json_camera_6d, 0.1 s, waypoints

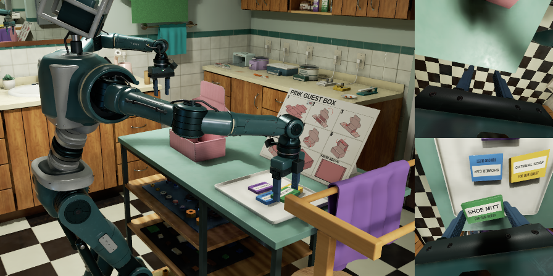R 236 163 1321, 0 94 33, 70 -24 67, 83. L -208 -205 1994, -2 95 31, -84 16 -52, 44. Base. Camera 641, 0 -95 -32
{"right": {"position": [0.236, 0.163, 1.321], "rotation": [-0.712, -0.231, 0.663, 0.702, -0.241, 0.670], "gripper": 0.083}, "left": {"position": [-0.208, -0.205, 1.994], "rotation": [0.547, 0.272, -0.792, -0.837, 0.159, -0.524], "gripper": 0.044}, "base": [0.000, 0.000, 0.000]}

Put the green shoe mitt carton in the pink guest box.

{"right": {"position": [0.202, 0.108, 1.367], "rotation": [-0.717, -0.231, 0.658, 0.698, -0.239, 0.675], "gripper": 0.072}, "left": {"position": [-0.208, -0.205, 1.994], "rotation": [0.547, 0.271, -0.792, -0.837, 0.160, -0.524], "gripper": 0.044}, "base": [0.000, 0.000, 0.000]}
